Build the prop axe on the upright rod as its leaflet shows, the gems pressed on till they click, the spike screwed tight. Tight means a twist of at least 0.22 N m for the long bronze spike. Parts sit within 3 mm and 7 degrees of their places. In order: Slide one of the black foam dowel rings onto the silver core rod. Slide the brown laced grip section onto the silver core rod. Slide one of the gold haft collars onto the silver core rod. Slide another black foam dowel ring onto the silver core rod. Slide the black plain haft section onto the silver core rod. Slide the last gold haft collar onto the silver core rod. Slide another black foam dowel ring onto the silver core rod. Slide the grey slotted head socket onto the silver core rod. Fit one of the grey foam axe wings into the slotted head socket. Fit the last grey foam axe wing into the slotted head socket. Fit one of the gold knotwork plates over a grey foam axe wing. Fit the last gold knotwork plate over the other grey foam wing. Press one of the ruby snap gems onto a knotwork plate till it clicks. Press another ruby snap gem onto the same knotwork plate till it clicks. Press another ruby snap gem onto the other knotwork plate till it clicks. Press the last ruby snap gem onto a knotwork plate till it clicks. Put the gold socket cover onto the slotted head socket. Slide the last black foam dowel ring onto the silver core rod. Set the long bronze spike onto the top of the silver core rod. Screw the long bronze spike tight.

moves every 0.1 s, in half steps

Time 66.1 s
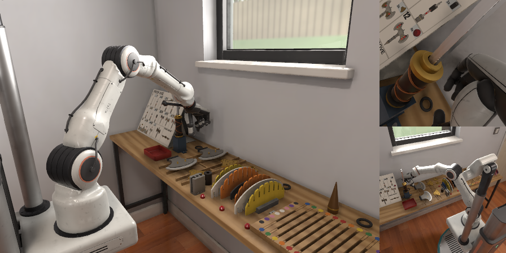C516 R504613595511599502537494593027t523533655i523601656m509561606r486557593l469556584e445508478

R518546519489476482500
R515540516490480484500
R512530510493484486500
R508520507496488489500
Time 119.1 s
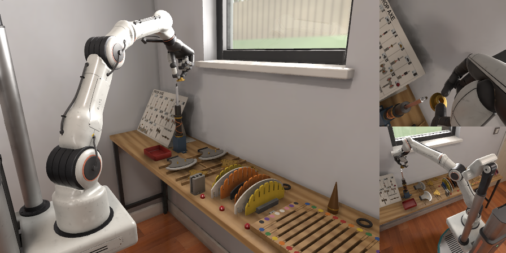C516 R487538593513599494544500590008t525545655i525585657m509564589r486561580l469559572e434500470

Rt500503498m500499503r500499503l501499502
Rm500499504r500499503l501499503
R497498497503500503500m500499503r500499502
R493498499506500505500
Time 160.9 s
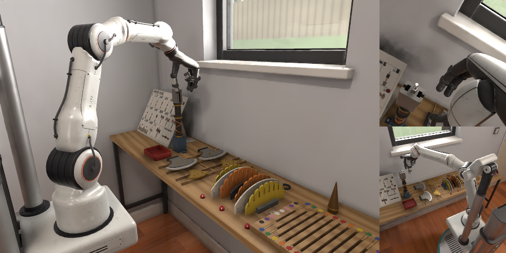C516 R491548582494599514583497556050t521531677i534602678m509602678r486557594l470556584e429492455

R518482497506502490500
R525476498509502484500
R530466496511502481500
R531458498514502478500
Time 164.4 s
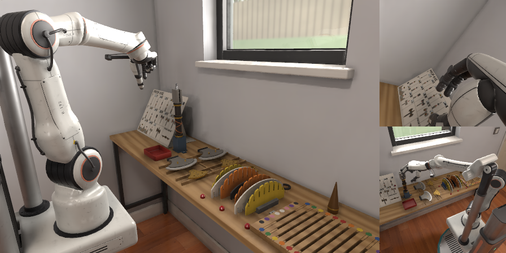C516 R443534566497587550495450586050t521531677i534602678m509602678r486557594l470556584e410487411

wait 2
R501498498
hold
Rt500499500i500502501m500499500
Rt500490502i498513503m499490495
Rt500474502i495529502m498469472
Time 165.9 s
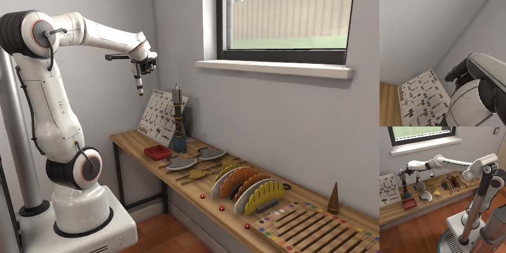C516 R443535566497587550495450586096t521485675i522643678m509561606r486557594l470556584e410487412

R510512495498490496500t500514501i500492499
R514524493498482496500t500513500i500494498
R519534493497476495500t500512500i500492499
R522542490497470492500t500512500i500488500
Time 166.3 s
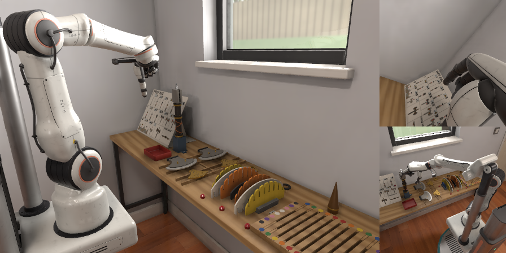C516 R445539565495587548484452586073t522502677i522631678m509562605r486557594l470556584e411487416

R525548490495466490500t500512500i500486500
R526550491494464492500t500511500i500493500
R525550490494464492500t500509500i500494500
R525550490494464492500t500503500i500496500
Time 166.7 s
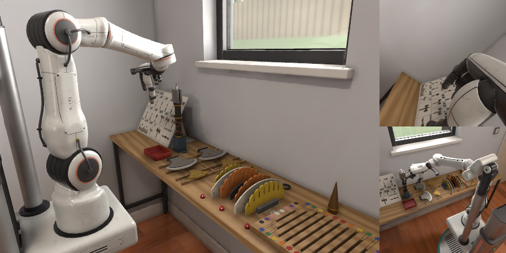C516 R450551563489590543456457579050t522518677i522616678m509562605r486557594l470556584e418486428

R525550490494464492500t500498500i500499500
R525552490492464491500t500503500i500495500m500500499r500500499
R523550491494462489500t500501500i500499500m500501500r500501500
R523550491495462490500t500504500i500496500
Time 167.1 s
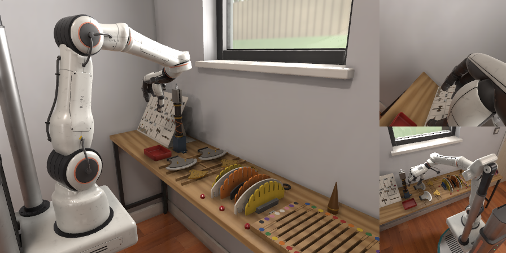C516 R455562560485592535432465564046t522520677i522612678m509562605r486557593l470556584e429488441

R525550490494464492500t499500500i500501500m500500501r500500501
R523550488492464491500
R522550490494464489500t500499500
R521548491495466490500
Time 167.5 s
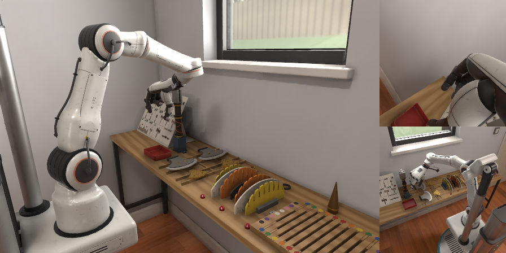C516 R460573558483595527414472544046t521520677i522612678m509562606r486557594l470556584e439493453

R522548490492466491500
R522550490494464489500
R521548491495464490500
R520548489495464490500
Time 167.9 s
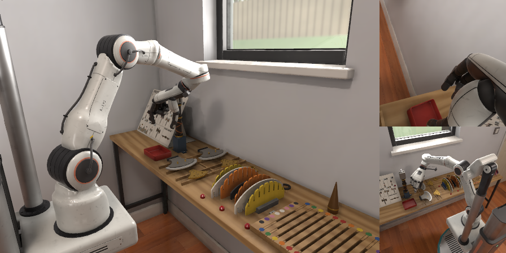C516 R465584556484597519404480520046t521519677i522612678m509562606r486557594l470556584e447501464

R520548489494464489500
R522548490494466489500
R521548491494466489500
R519548490495464488500
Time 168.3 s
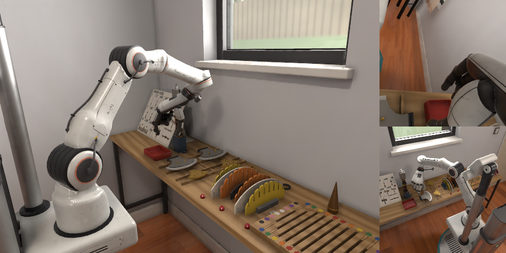C516 R470596553487599511401488493046t521519677i522612678m509562606r486557594l470556584e452509474

R518548489496464489500
R520548489495464490500
R520548489494464489500
R519546490495466488500
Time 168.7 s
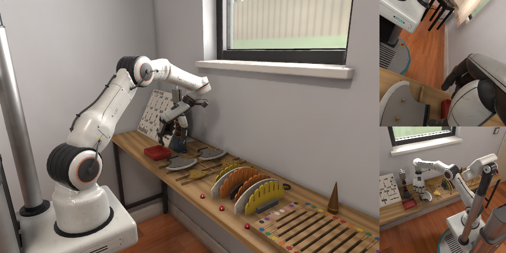C516 R475607551492600504406494466046t521519677i522612678m509562606r486557594l470556584e454517482

R516544490496468489500
R513536491498472490500
R511526494497480492500
R507516495497486495500
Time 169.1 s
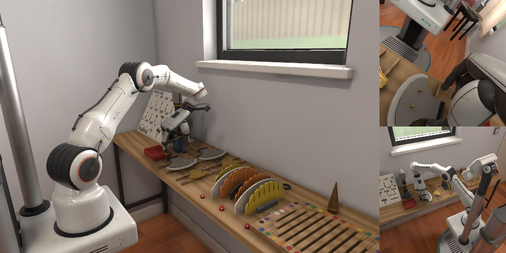C516 R479616549498600500415499447046t521519677i522612678m509562606r486557594l470556584e454522486

R504508495498492496500
hold
R500498497
hold
hold
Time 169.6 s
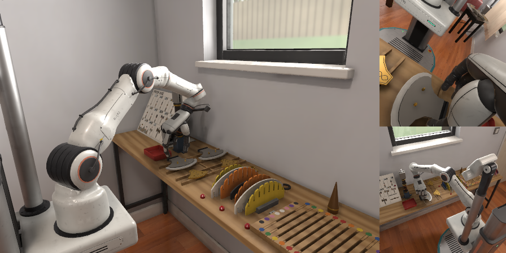C516 R479617549500600500417500444046t521519677i522612678m509562606r486557594l470556584e453522487

hold
R500504497
R498512496500498500500
R497524495
R497532495502498501500
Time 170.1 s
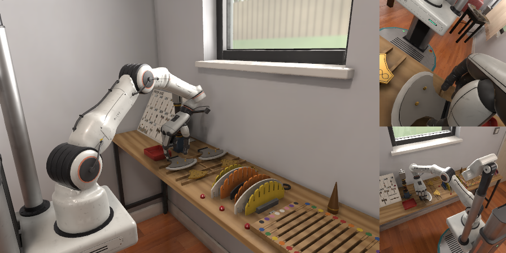C516 R479619549500600499418500443046t521519677i522612678m509562606r486557594l470556584e453523488

R498530496
R500524497501498498500
R498518499
R498512499
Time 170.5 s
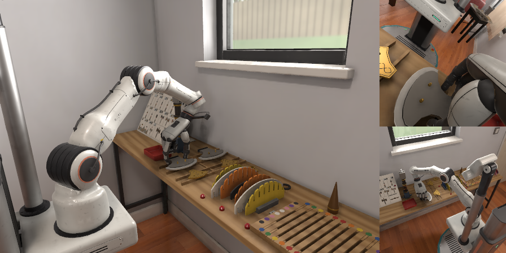C516 R479627548500600500418500442046t521519677i522612678m509562606r486557594l470556584e454525489

R500506497
hold
hold
hold
Rt500506500i500496500
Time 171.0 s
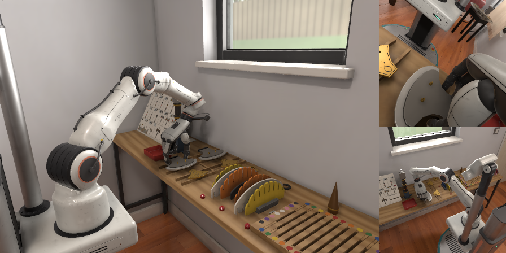C516 R479628548500600500418500442046t522520677i522612678m509562606r486557594l470556584e454525489

hold
Rt500506500i500496500
Rt499505500i499496500
Rt499504500i499496500
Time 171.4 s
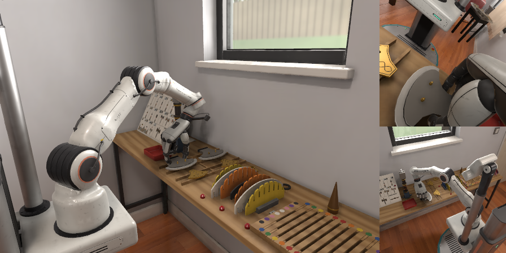C516 R479628548500600500418500442036t522527677i521607678m509562606r486557594l470556584e454525489

Rt499505500i500496500
Rt499500500i501500500
Rt500512498i501488499m500500498r500500498l500500499
Rt502525494i503475495m500499495r500500496l500500496
Rt503535491i504466491r500500496l501500496
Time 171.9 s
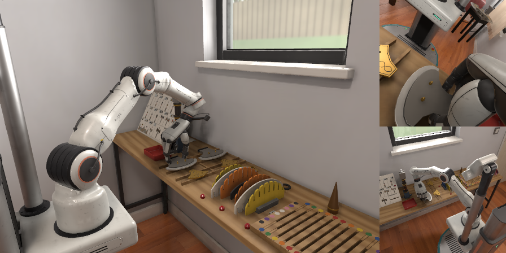C516 R479628548500600500418500442031t522530676i522604678m509561602r486557591l470556582e454525489

Rm500500495r500500496l501501496
Rt502535490i504465490m500500495r500500496l501501496
Rm500500496r500500496
Rt503535490m500500496r500501496l500501497
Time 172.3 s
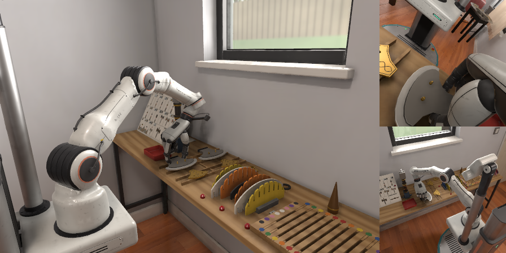C516 R479628548500600500418500442030t522531676i521604678m509561596r486557586l470557577e454525489

R498494499m500500496r500501496l500501497
R498488499m500500496r499501496l500501497
R500476497m500501496r499501497l500501497
R500466497
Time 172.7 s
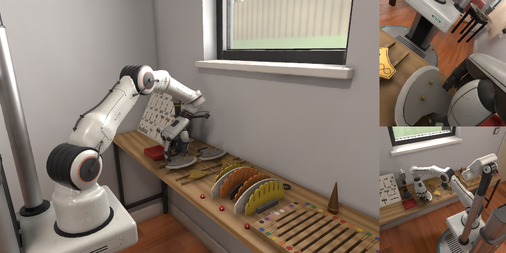C516 R479624548500600500418500442031t522531676i521604678m509562591r486558581l469558573e454524488

R500464497m500502498r500502498l500501499
R500472497
R500484497
Rm500501499r499502499
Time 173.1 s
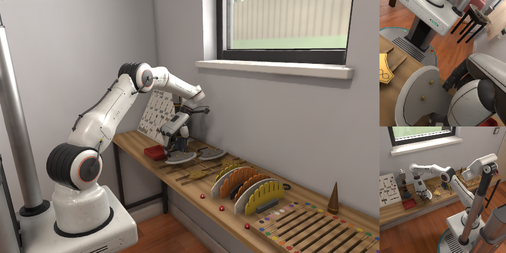C516 R479619548500600500418500442031t522531676i521604678m509563589r486560580l469559572e453522487

hold
hold
hold
R493496496500504503500
R484494491503506505500
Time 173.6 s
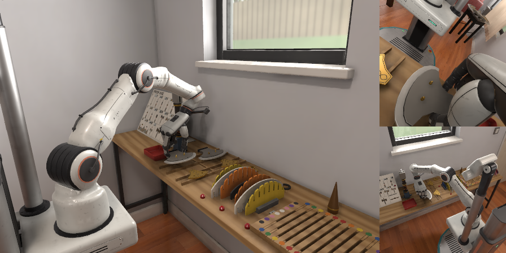C516 R478619548499600500417499444032t522531676i521604678m509564589r485561580l469559572e453522487

R473488482506510508500
R463482476509514513500
R451478474513518519500
R444476473513522522500
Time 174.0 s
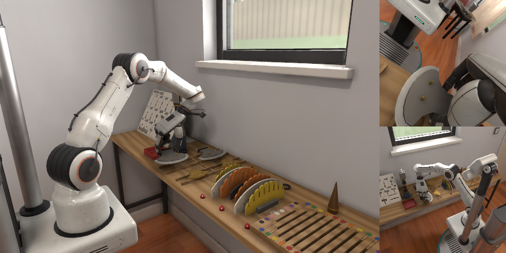C516 R470616545491599507413495452032t522531676i521604678m509564589r485561580l469559572e451513480

R443474480514526523500
R447472488516526522500
R453470494519526521500
R457470497520526520500
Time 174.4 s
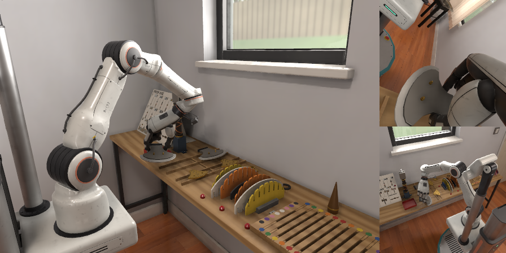C516 R457611543479595523406487469032t522531676i521604678m509564589r485561580l469559572e448504469

R462468504520528517500
R465466510520528517500
R471464515520526517500
R477462517521526515500
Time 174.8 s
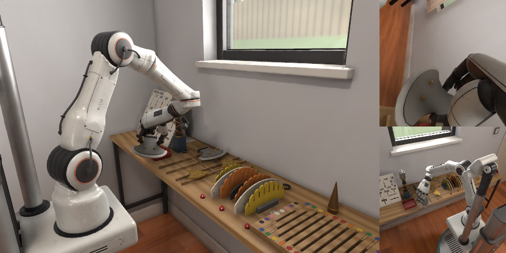C516 R449602547476587543403478489032t522531676i521604678m509564589r485561580l469559572e443497460

R480460520521528515500
R483460522521528515500
R489458525522528514500
R493456526521528513500t502534491
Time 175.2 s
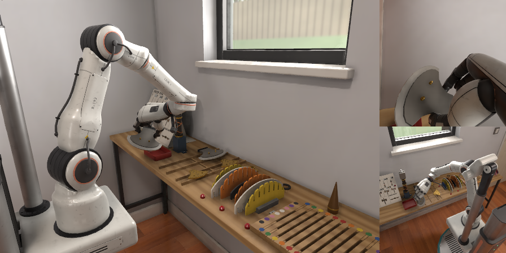C516 R446593554479576561405469506032t522531676i521604678m509564589r485561580l469559572e439493452

R495454527521528513500
R496452529524528512500
R499450528524528512500
R502450528522526514500
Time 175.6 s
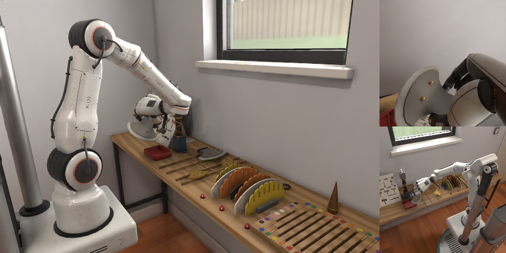C516 R447582562488564576411459520032t522531676i521604678m509564589r485561580l469559572e434490446

R504450530522526514500
R505448528522526514500
R505446528522526514500
R505446528522526514500
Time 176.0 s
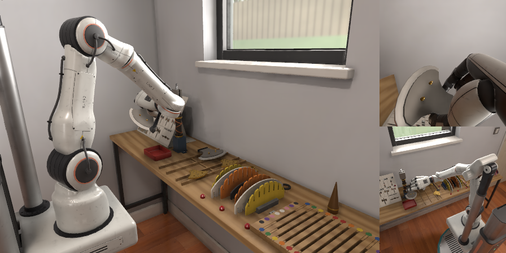C516 R449570569498550586422446530032t522531676i521604678m509564589r485561580l469559572e430488442

R505446528524526515500
R505446528525524517500
R505446528524524518500
R505446531524524518500
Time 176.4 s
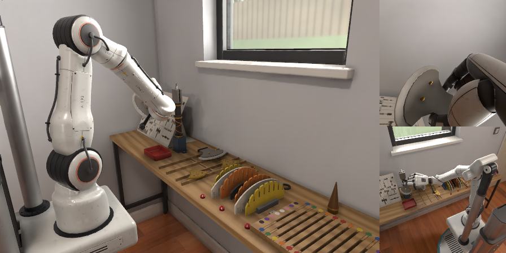C516 R451557576510536593436431533032t522531676i521604678m509564589r485561580l469559572e426488440

R505448531524522518500
R505450534524522518500
R505454534524524518500
R505456534524524518500
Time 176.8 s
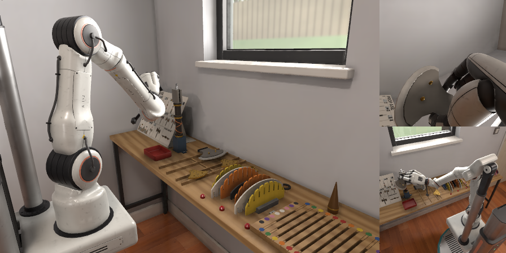C516 R453547584522523595452418531032t522531676i521604678m509564589r485561580l469559572e425488443

R508462536524524518500
R513466537524524518500
R514470536522526517500
R514474536521526515500
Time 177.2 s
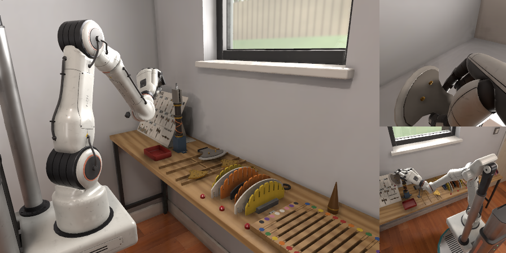C516 R457539592538512592470408524032t522531676i521604678m509564589r485561580l469559572e425490450

R517480536522528514500
R520484535521528513500
R519490533519530514500
R521492528519530514500
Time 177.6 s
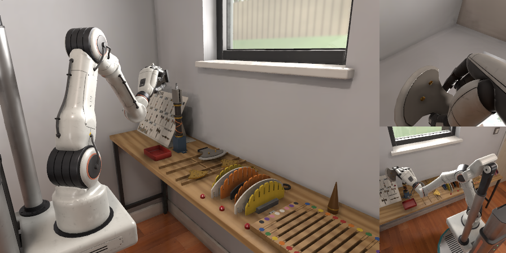C516 R462536599554505584483403517032t522531676i521604678m509564589r485561580l469559572e423494462

R520496525518532510500
R522500524516532509500
R519504521516532509500
R517508517515532510500
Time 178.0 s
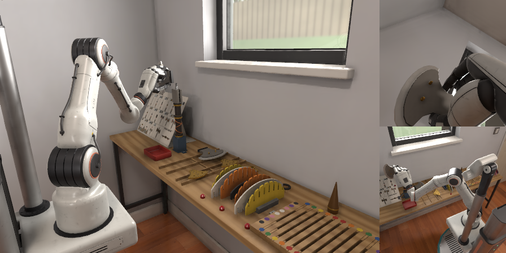C516 R469537604574501567495400506032t522531676i521604678m509564589r485561580l469559572e421501475

R512510513513528509500
R509512511510522506500
R506516505506514502500
R502516501503506500500
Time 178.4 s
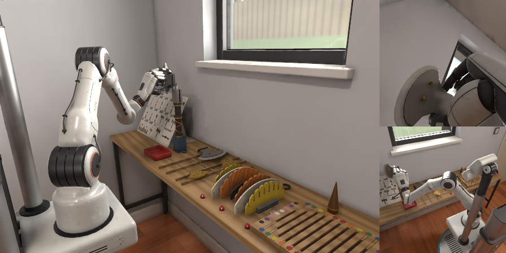C516 R471541605582501557500400501032t522531676i521604678m509564589r485561580l469559572e419507484

hold
R500500497
hold
hold
R504504498502502501500
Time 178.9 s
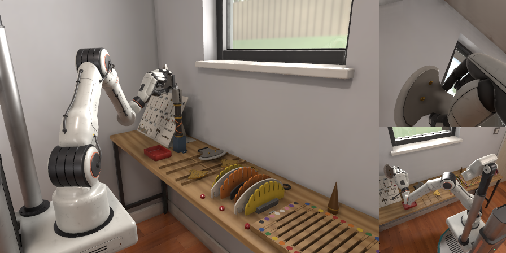C516 R471542605583500556500400500032t522531676i521604678m509564589r485561580l469559572e419509485

R508510497
R507514498501502498500
R504512498
R501514498
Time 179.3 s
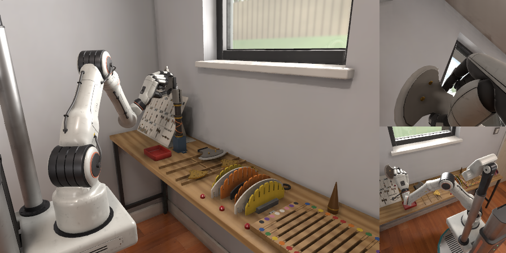C516 R473545605583500555500400500032t522531676i521604678m509564589r485561580l469559572e419511487

R500510497
R500504497
hold
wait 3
R498496496
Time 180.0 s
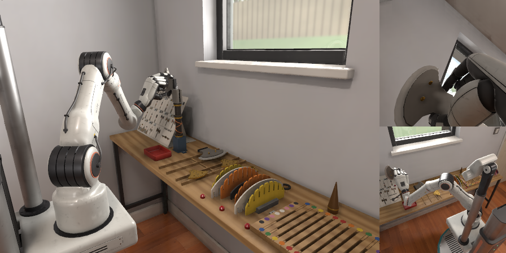C516 R473546605584499555500400500032t522531676i521604678m509564589r485561580l469559572e419511488

Rt501534491i505465490
hold
hold
hold
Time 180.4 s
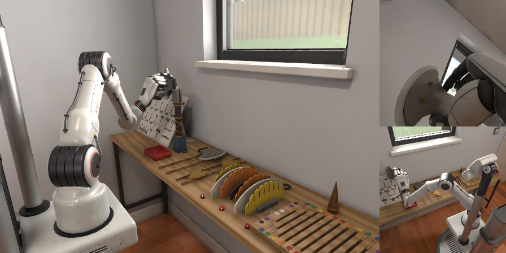C516 R473546605583499555500400500032t521531676i520604678m509564589r485561580l469559572e419511488

R500508497
R500520497
R500534497
R500544497
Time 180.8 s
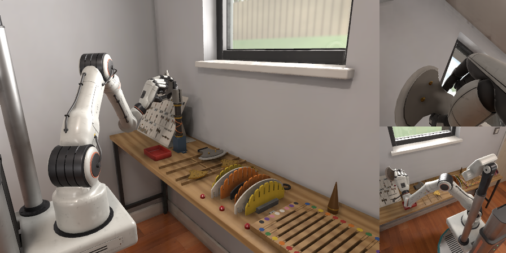C516 R473551605583500555500400500032t521531676i520604678m509564589r485561580l469559572e419513490

R500542497
R500534500
R501524498
R500516497
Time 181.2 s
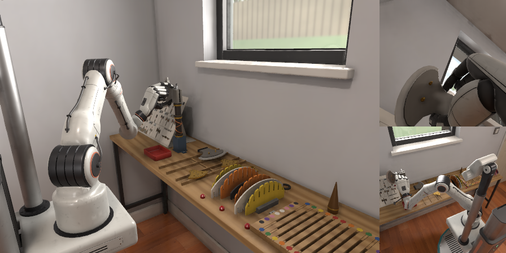C516 R473559605583499555499400500032t520531676i520604678m509564589r485561580l469559572e419518494

R498508496
R500504497
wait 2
Rt503525494i504473494
Rt501509499i501491499
Rt500499500i500501500
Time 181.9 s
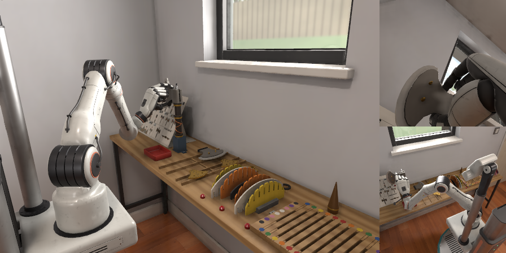C516 R472560605583499555499400499032t520531676i521605678m509564589r485561580l469559572e419518494

Rt500499500
Rt500498500i500500499
Rt500497500i500500499
Rt500493500i500503500m500499503r500499502l500499502
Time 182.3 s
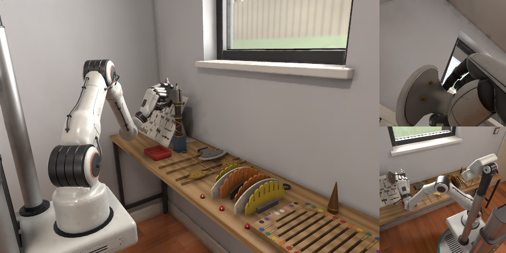C516 R473560605584499555499400500036t520529676i520609677m509564589r485561580l469559572e419519494

Rt501490500i501508500m500499508r500500505l500499504
Ri501508500m500499508r500498505l500498504
Rt501496500i501503500m500500509r500497509l502496505
R498496496i500498500m500499508r500498507l502498505
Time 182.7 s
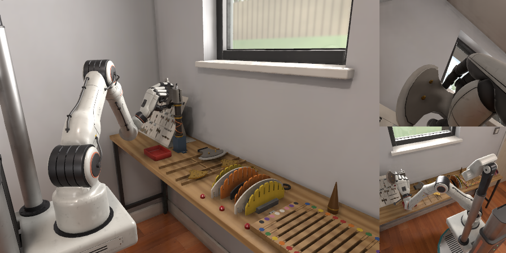C516 R473560605584499555500400500049t521520676i521616678m509563598r486558587l469556578e419519494

R492496493m500499506r500499507l501500503
R486498488i500498500m500499504r500500503l500500503
R474498481r500500502
R463498473m500500501l501500503
